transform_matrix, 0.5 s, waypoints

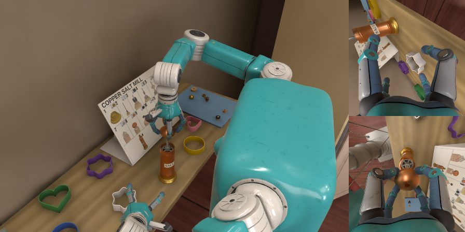R 336 -64 1054, 0 -1 -100, 49 -87 1, 47, tips 0 -30 123, 31 0 123, 0 31 123, -30 0 123. L 339 145 909, 28 -77 -58, -66 28 -69, 105, tips 0 46 122, 73 0 123, 0 -73 123, -51 0 123. Base. Camera 56 627 1697, 28 -74 -62, -93 -36 1
right matrix: 0.873 0.487 0.000 0.336 0.487 -0.873 -0.008 -0.064 -0.004 0.007 -1.000 1.054; gripper: 0.047; thumb: 0.000 -0.030 0.123; index: 0.031 0.000 0.123; middle: 0.000 0.031 0.123; ring: -0.030 0.000 0.123
left matrix: -0.695 -0.663 0.280 0.339 -0.578 0.282 -0.766 0.145 0.429 -0.694 -0.578 0.909; gripper: 0.105; thumb: 0.000 0.046 0.122; index: 0.073 0.000 0.123; middle: 0.000 -0.073 0.123; ring: -0.051 0.000 0.123
base: 0.000 0.000 0.000

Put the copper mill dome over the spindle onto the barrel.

right matrix: 0.871 0.491 0.003 0.337 0.491 -0.871 -0.001 -0.063 0.002 0.002 -1.000 1.042; gripper: 0.033; thumb: 0.000 -0.019 0.119; index: 0.018 0.000 0.118; middle: 0.000 0.017 0.119; ring: -0.017 0.000 0.118
left matrix: -0.696 -0.662 0.278 0.338 -0.576 0.284 -0.766 0.145 0.428 -0.694 -0.579 0.909; gripper: 0.106; ring: -0.052 0.000 0.123
